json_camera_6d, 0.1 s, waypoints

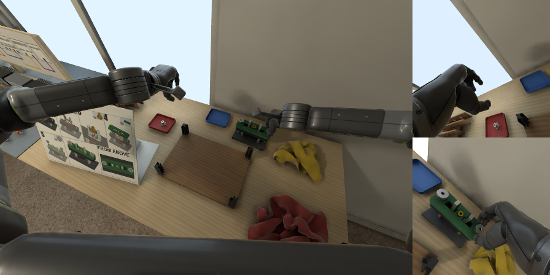R 257 -29 656, 1 57 82, 27 -79 54, 26, tips 14 26 124, 24 67 126, 6 68 125, -10 40 60, -22 41 53. L -111 -163 562, 8 23 97, -24 95 -21, 26, tips 15 -18 125, 15 -75 126, 6 -43 74, -10 -40 66, -21 -39 60. Base. Head 2 55. Camera 625, 0 -56 -83
{"right": {"position": [0.257, -0.029, 0.656], "rotation": [-0.963, -0.218, 0.160, 0.270, -0.794, 0.544], "gripper": 0.026, "thumb": [0.014, 0.026, 0.124], "index": [0.024, 0.067, 0.126], "middle": [0.006, 0.068, 0.125], "ring": [-0.010, 0.040, 0.060], "little": [-0.022, 0.041, 0.053]}, "left": {"position": [-0.111, -0.163, 0.562], "rotation": [0.967, 0.217, -0.130, -0.241, 0.948, -0.209], "gripper": 0.026, "thumb": [0.015, -0.018, 0.125], "index": [0.015, -0.075, 0.126], "middle": [0.006, -0.043, 0.074], "ring": [-0.010, -0.040, 0.066], "little": [-0.021, -0.039, 0.060]}, "base": [0.000, 0.000, 0.000], "head": [0.036, 0.961]}

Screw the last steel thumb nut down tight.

{"right": {"position": [0.259, -0.029, 0.656], "rotation": [-0.970, 0.201, -0.136, -0.243, -0.799, 0.551], "gripper": 0.016, "thumb": [0.015, 0.031, 0.124], "index": [0.024, 0.061, 0.125], "middle": [0.007, 0.063, 0.125], "ring": [-0.010, 0.040, 0.066], "little": [-0.021, 0.039, 0.059]}, "left": {"position": [-0.110, -0.163, 0.561], "rotation": [0.967, 0.218, -0.129, -0.241, 0.948, -0.207], "gripper": 0.026, "thumb": [0.015, -0.018, 0.125], "index": [0.015, -0.075, 0.126], "middle": [0.006, -0.043, 0.073], "ring": [-0.010, -0.040, 0.065], "little": [-0.021, -0.039, 0.060]}, "base": [0.000, 0.000, -0.001], "head": [0.033, 0.955]}
